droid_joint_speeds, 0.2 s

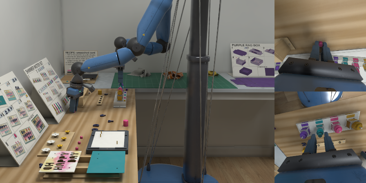R joints -34 -8 110 0 -102 34, 334 -44 124, 0 0 -100, -1 100 0, 27. L joints 2 21 55 4 -66 -23, 576 222 18, 16 -5 -99, 33 94 0, 13. Torso joints 816. Base. Camera 250 1959 536, -1 -97 -23, -100 1 1

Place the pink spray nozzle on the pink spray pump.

[0.05, -0.04, 0.09, 0.00, -0.04, -0.05, 0.71, -0.01, -0.08, 0.19, -0.01, -0.11, 0.02, 0.93, 0.000, 0.000, 0.000, 0.00]
